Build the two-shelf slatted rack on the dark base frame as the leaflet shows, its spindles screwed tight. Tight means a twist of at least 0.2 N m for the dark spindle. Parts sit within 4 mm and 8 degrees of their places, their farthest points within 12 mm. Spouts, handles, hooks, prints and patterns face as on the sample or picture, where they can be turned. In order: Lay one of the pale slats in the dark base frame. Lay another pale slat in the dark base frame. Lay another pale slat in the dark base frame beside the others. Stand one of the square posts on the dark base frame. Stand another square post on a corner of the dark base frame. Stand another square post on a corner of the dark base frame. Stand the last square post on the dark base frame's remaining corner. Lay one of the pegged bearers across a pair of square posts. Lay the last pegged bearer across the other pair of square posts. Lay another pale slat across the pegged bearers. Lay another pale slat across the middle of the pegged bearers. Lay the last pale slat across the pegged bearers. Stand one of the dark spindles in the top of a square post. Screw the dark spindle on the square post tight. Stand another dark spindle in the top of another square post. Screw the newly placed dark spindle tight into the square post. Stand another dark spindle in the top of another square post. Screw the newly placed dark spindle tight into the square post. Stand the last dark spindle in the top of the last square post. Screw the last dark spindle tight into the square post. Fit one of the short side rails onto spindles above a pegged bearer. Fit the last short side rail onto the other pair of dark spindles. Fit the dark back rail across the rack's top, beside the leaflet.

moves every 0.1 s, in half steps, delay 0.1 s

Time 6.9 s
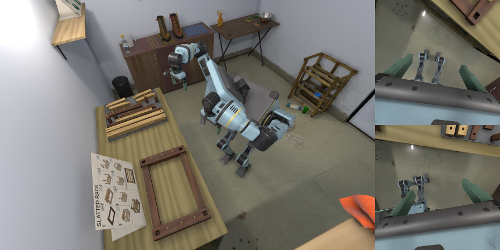C550 R468696500500600499433501574110e508663563 L515705410500600500433500574110e574678368

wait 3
R500502500e500494502 L500502500e500496498
Re497490504 Le501492496
Re497488506 Le503490496
Re497486506 Le503490496
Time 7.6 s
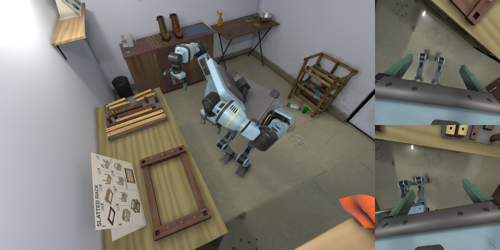C550 R468696500500600499433501574110e508662564 L515705410500600500433500574110e575677368

Re497484506 Le501490494
Re495482505 Le503488494
Re495480507 Le503484494
Re495476507 Le503482494
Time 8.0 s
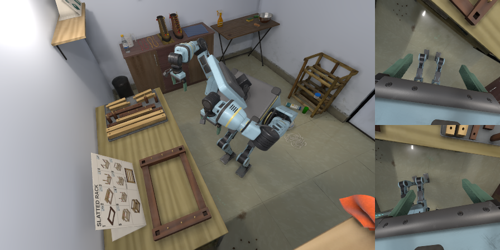C550 R468696500500600499433501574110e507657565 L515705410500600500433500574110e575673367

Re495476507 L500502500e503482494
R500502500e495474507 Le503482494
Re493472507 Le503480494
Re493470507 Le503478494
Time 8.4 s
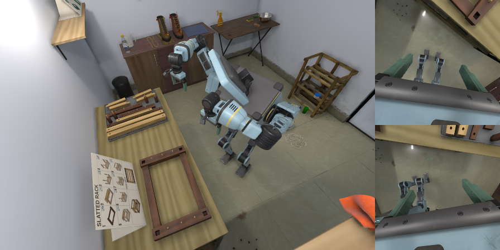C550 R468696500500600500433501574110e507653567 L515705410500600500433500574110e576670366

Re491470507 Le503478494
Re491470507 Le503478494
Re491468505 Le503476496
R500502498e491468505 L500502500e503476496
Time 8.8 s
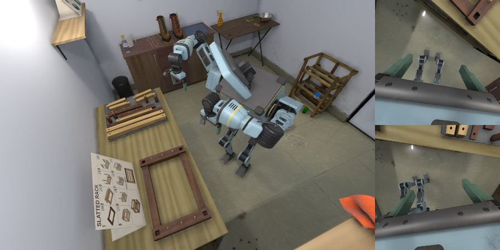C550 R468696500500600499433501574110e505646568 L515705410500600500433500574110e576665365

Re491468505 Le503476496
Re489468504 Le502476498
Re489466502 Le502474498
Re489464502 Le504474501
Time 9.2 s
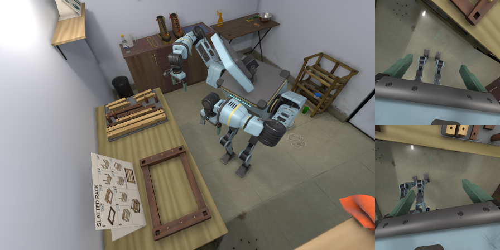C550 R468697500500600499433501574110e502637569 L515705410500600500433500574110e577659364

Re490464500 Le504474501
R500500500e490464500 Le504474503
Re488464500 Le504474503
Re486462500 Le505470505
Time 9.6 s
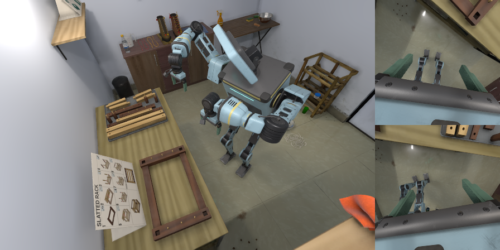C550 R468697500500600500433501574110e500629570 L515706410500600500433500574110e578653364

R500498500e486460498 Le507468509
Re488464496 L500500500e507472509
Re490470496 L500500498e505478509
Re492476497 Le505480509
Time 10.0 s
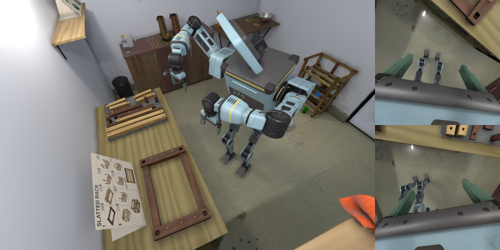C550 R468697500501600500433501574110e498623569 L515706410500600500433500574110e579648366

Re494478497 Le505482509
R500496500e496482497 L500498500e505484509
Re496484499 L500496500e505486509
Le503490507
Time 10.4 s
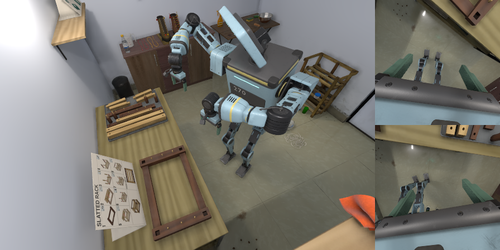C550 R468697500501600500433501574110e496618568 L515705410500600501433500574110e580643368

R500496500
L500500500
hold
hold
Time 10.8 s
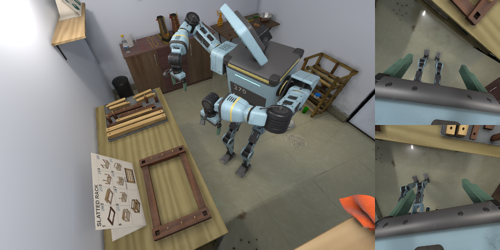C550 R468696500500600500433501574110e496617568 L515705410500600501433500574110e580643368

hold
hold
R493502517500484500496 L527506486
R484504536500466500488e506526535 L557516473
R479506555500452500500e512538551 L586526459
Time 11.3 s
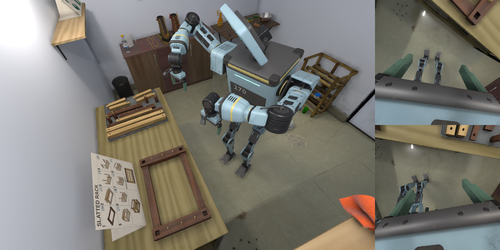C550 R467697501501600500430501571106e496618570 L517706409500600500433500574110e582643367

R475508567500444500492e519542556 L603532452
R476514573500438500500e528538553 L612536447
R479518578500436500492e537524546 L612536445
R485520581500436502500 L612534445
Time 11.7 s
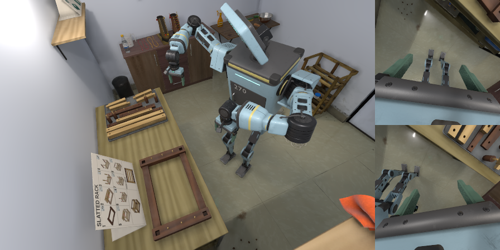C550 R462699515501600499407501538090e500627581 L538713399500600501433499574110e601645355

R491524584502436502492 L612534447
R498528587502436500500 L612536447
R502532587502436500493 L610536447e631524491
R508538590500436500500 L612536445
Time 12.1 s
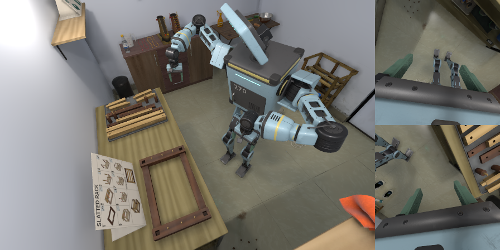C550 R460704533501600499400501491074e510628589 L562721387499600500433499574110e628651348

R515542594500436500492 L612534445
R521548595500436500500 L612536447
R527552596500436502492 L612536445
R533556596500436502500 L610534445
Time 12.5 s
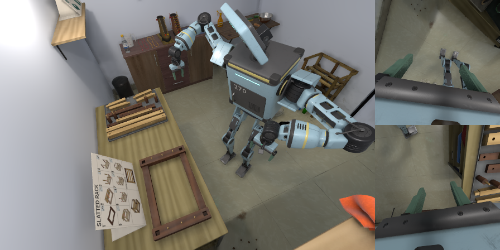C550 R463714553501600499416500446059e521628594 L587728375500600501433499574110e659659351

R537558599502436500491 L610534447
R538556593502440500500 L601532451
R535552583500448500500 L590530456
R528540565500460500500 L569522464e556518556
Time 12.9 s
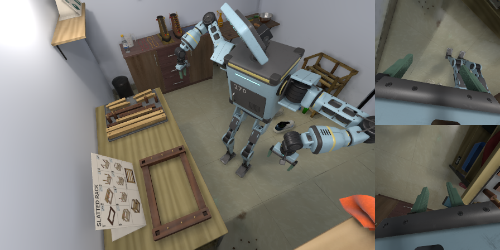C550 R471726574500600500449500414042e532630598 L610736363500600500433499574110e686666365

R519528546502472500500 L549516475e536514538
R509514522502486500500 L522508487e518508517
L507500495500500500500e504502503
R498500500500498500500 Le498500498
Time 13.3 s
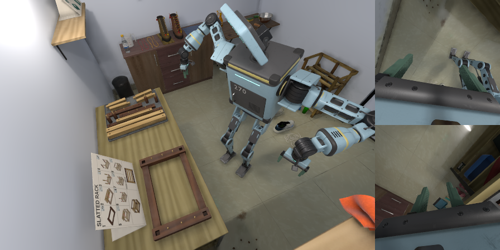C550 R476732585500600500469500405042e536632599 L621740358500600500433500574110e695669374

hold
hold
hold
R500500498 B502497505
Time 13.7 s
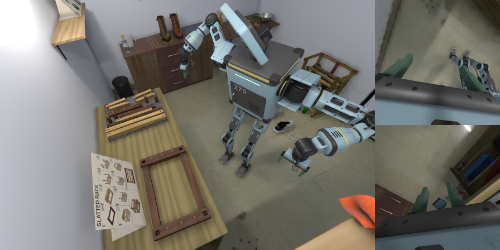C550 R476732585500600500470500405042e536632599 L621740357500600500433500574110e695669374

B506492515
B511487525
L494500501 B516482535
B520477544
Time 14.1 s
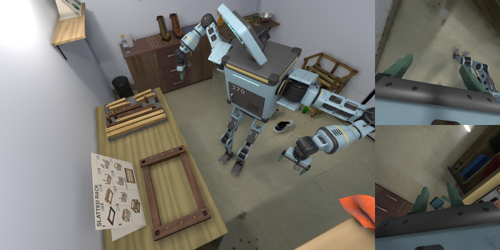C550 R463732577500600500476500403042e522632596 L623740360500600500428500570110e695669382

B524473552
B526471558
B529469563
B530467567
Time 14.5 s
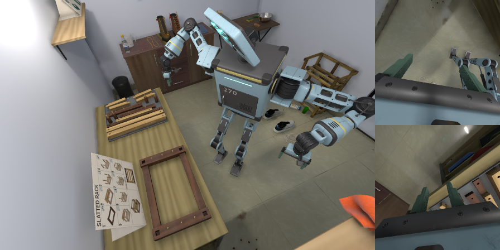C550 R431732554500600500493500400042e486632582 L627740368500600500417500556110e694669402

B531465569
B531465569
B531466567
B530468564
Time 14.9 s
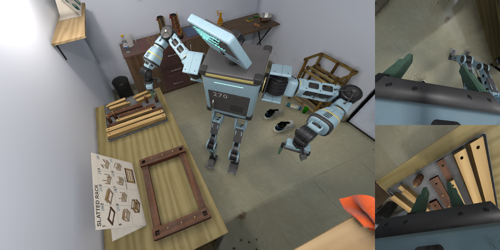C550 R403732524500600500512500401042e456632565 L629740377500600500408500540110e690669420

B527471560
B524474554
B521477546
B517481537
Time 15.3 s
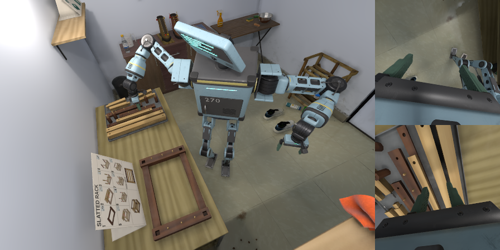C550 R382732490500600500529500404042e426632539 L630740385500600500403500524110e683669439

L502500500 B512485528
B507490518
B503496508
hold
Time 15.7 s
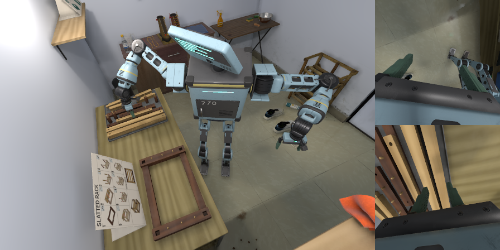C550 R374733475500600500536500407042e413632525 L630740388500600500401500516110e677669448

hold
hold
hold
hold
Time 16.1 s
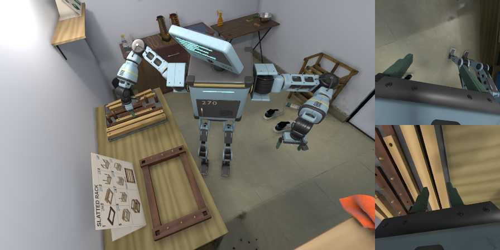C550 R375732475500600500536500407042e413632524 L630740389500600500401500516110e677669448

hold
hold
R496526497
R493554495
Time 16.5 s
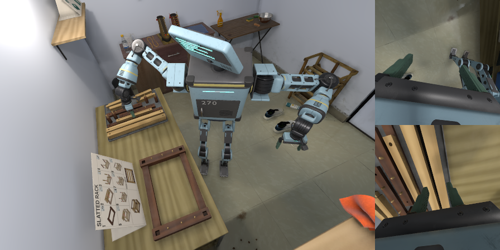C550 R375733475500600500536500407042e412632524 L630740389500600500401500516110e677669448

R491572492
R493576493500500502500
R497564495
R498544498
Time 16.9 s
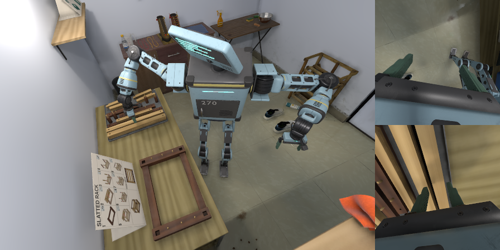C550 R373748474500600500536500407042e405638519 L630740389500600500401500516110e677669448

R500522500
hold
hold
hold
R500512500
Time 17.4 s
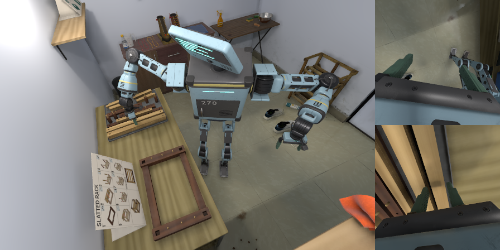C550 R373753474499600500536500407042e402641516 L630740389500600500401500516110e677669448

R500526500
R500532500
R500532500
R500526502
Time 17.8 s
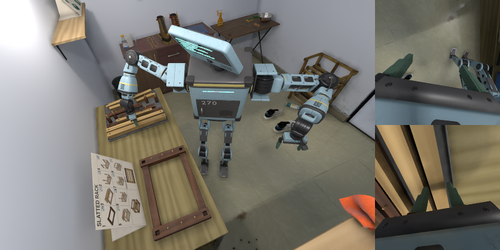C550 R373757474499600500536500407042e400643514 L630740389500600500401500516110e677669448

R500518500
R500510500
hold
hold
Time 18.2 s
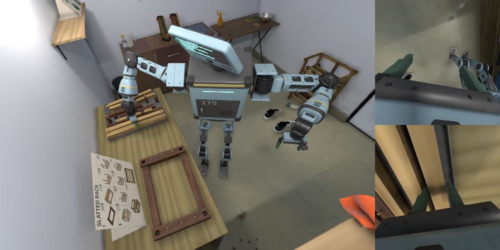C550 R373761474499600500536500407042e399645512 L630740389500600500401500516110e677669448

R500500500500500500460
R500500500500500500460
R500500500500500500490
R500500500500500500490
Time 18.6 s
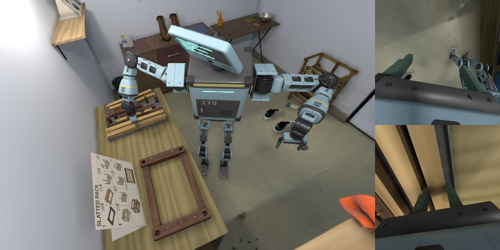C550 R373761474499600500536500407038e399645512 L630740389500600500401500516110e677669448

R500500500500500500490
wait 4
R501474494500502500500e512492516
R503450482500506500500
R508452451500516500500
R513468417500526500500
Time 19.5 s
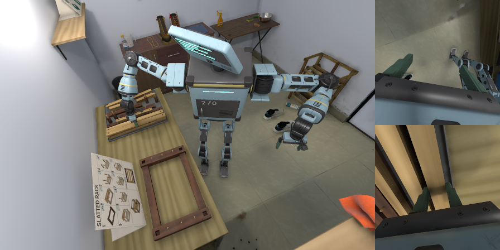C550 R373756472499600500534500406038e401643515 L630740389500600500401500516110e677669448

R516478389500534500500
R520480378500538500500
R524482374500538500500e465544442
R528482375500540502500e467552440
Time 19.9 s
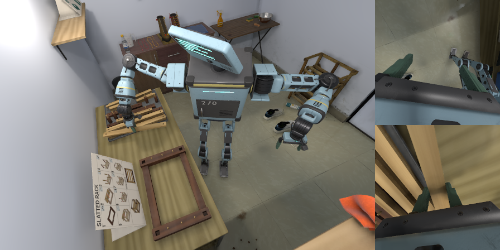C550 R376751450500600500511500401038e395646506 L630740389500600500401500516110e677669448

R532484378500540502500e470554434
R536486378500540500500
R540486379498540500500
R544486379498542500500
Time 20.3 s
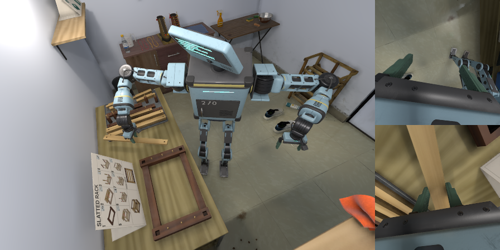C550 R383748423499600501481501402038e388658492 L630740389500600500401500516110e677669448

R547486382500542500500
R553488383500540500500
R557490386498540502500
R561492388498540502500e515540395
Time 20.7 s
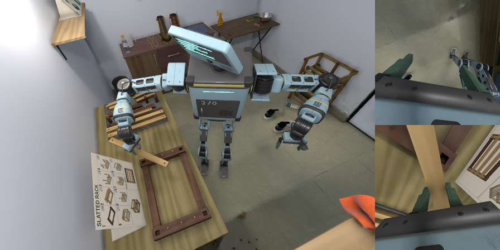C550 R393745397500600501451501413038e386670471 L630740389500600500401500516110e677669448

R565492389498540500500
R568492391498540500500
R573494396500540500500
R575494397500538500500
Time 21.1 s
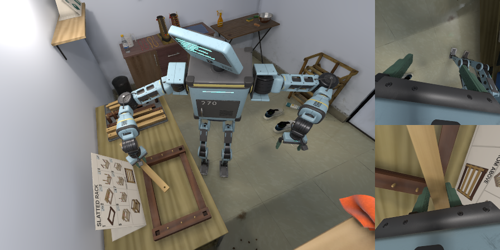C550 R407744373500600500427500432038e391679447 L630740389500600500401500516110e677669448

R577494397498538500500
R578500403498538502500
R568516418498532502500
R553534438500526500500
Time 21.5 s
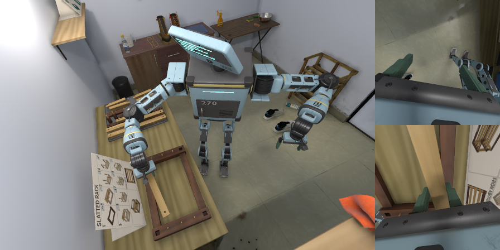C550 R424743351500600501410500456038e404684425 L630740389500600500401500516110e677669448

R530544464500516498500
R512544486
R501526496
R500508502500500500500
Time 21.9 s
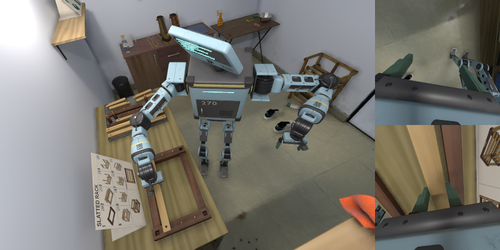C550 R432752342500600501405501468038e413689415 L630740388500600500401500516110e677669448

hold
hold
R502508498e502496498
R504514499498500500500
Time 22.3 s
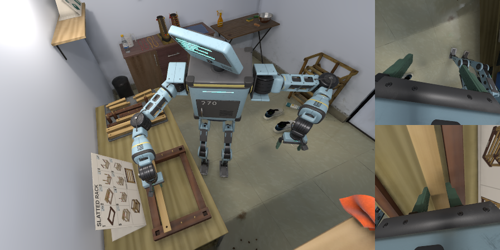C550 R432753342500600501405501468038e414689415 L630740389500600500401500516110e677669448

R504508499
R502504500
R500504500
R500512500
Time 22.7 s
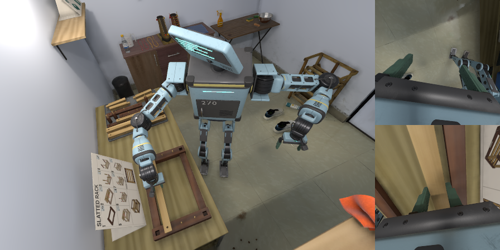C550 R432755342500600501405501468038e414689415 L630740389500600500401500516110e677669448

R500520500
R500526500
R500530500
R500528500
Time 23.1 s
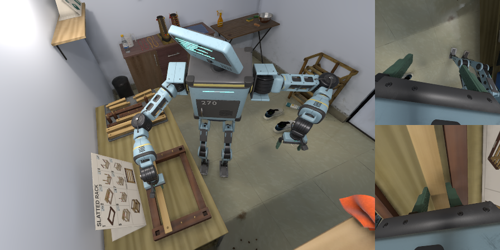C550 R432759342500600500405501468038e415691415 L630740389500600500401500516110e677669448

R500524500
hold
R500518502
R500512502
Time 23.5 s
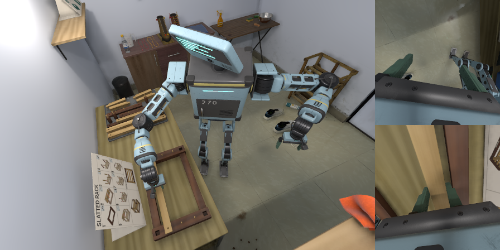C550 R432760342500600500405501468038e415691415 L630740389500600500401500516110e677669448

R502510500
hold
hold
hold
R500506500500500500510
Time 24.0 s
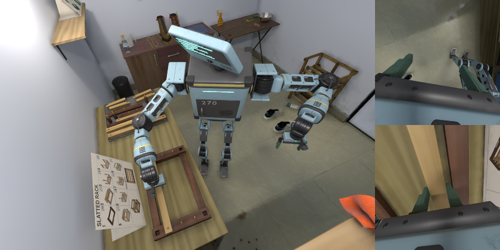C550 R432760342500600500405500468038e415691415 L630740389500600500401500516110e677669448

R500504500500500500517
R500498500
R500490500
R495472505500498500500
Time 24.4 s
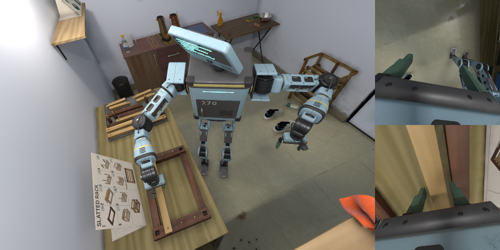C550 R432760341500600500405500468055e415692415 L630740388500600500401500516110e677669448

R488456514500494500500
R465464543500484500500
R444484574502474500500
R426496593502468500500e427480588
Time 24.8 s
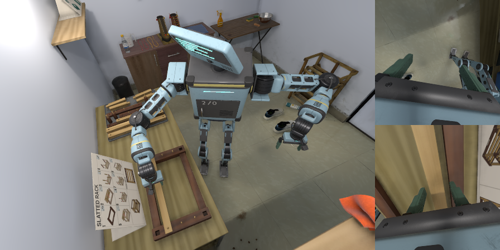C550 R429753346500600500407500463055e409689420 L630740388500600500401500516110e677669448

R421500601500464500500e429474600
R420502607500462498500
R424502609502462498500
R426502610502462500500
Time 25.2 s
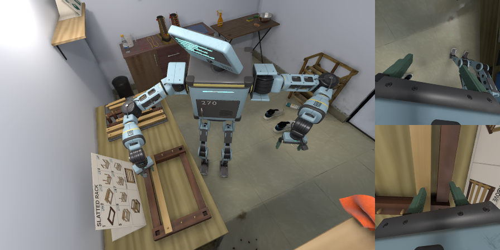C550 R412752367500600500420500440055e395684441 L630739389500600500401500516110e677669448

R429500612500462500500
R433500615500462498500
R437502615502460498500
R441502616502460500500
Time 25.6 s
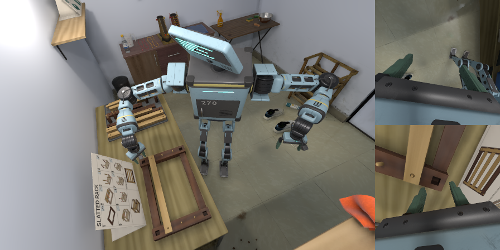C550 R397752392500600500441500420055e387675465 L630740389500600500401500516110e677669448

R442502618500462500500
R446502621500460500500
R450502624500460500500e517438586
R456502625500460498500
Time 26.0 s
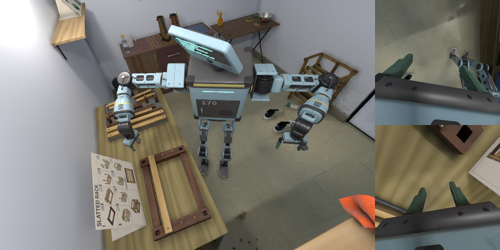C550 R384752418500600500467500406055e387661486 L630740389500600500401500516110e677669448

R458502623500462498500
R462502625502462500500
R465502628502460500500e533452562
R469502629500460500500e537460563
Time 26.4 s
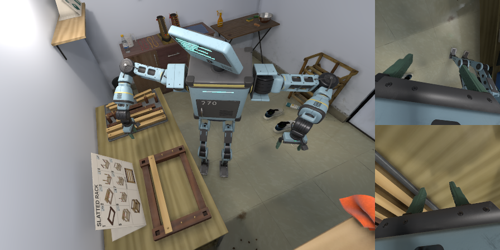C550 R375752445500600500495500400055e393648502 L630739389500600500401500516110e677669448

R473502627500462500500e537468557
R477504620500464500500
R479502606500468500500
R485502581500474500500
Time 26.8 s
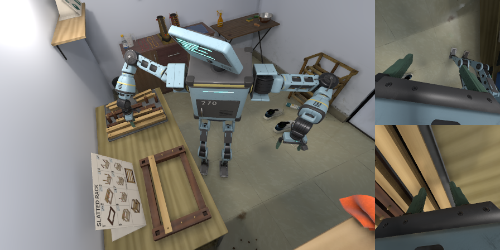C550 R369753473500600500524500403055e401641514 L630740389500600500401500516110e677669448

R491502555500482500500
R494500527
R498500510502498500500
hold
